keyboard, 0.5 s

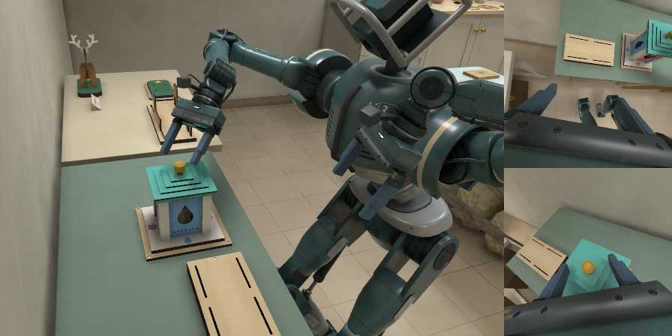R -133 471 852, -37 68 -64, -87 0 50, 72. L 197 401 630, -44 90 -1, -21 -9 97, 110. Base. Camera 671, 3 50 86, 100 -6 0

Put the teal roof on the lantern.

R> a27 r48 w83 z18
